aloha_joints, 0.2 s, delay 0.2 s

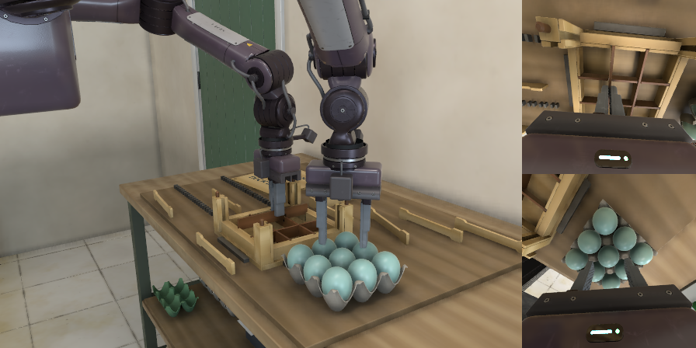R joints 99 54 -125 99 -62 1 -88, 455 -296 102, 0 0 -100, 68 -74 0, 53. L joints 87 -7 -120 63 -62 10 -20, 495 -45 66, 0 0 -100, -4 -100 0, 3. Torso joints 848. Base. Camera -20 -838 416, 50 82 -28, 85 -52 -3
[1.520, -0.114, -2.096, 1.094, -1.085, 0.178, -0.347, 0.03, 1.724, 0.938, -2.181, 1.734, -1.077, 0.016, -1.544, 0.48, 0.848, 0.000, 0.000, 0.000]

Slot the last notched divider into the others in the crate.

[1.509, -0.118, -2.101, 1.082, -1.079, 0.176, -0.351, 0.00, 1.724, 0.937, -2.181, 1.734, -1.077, 0.017, -1.544, 0.48, 0.848, 0.000, 0.000, 0.000]
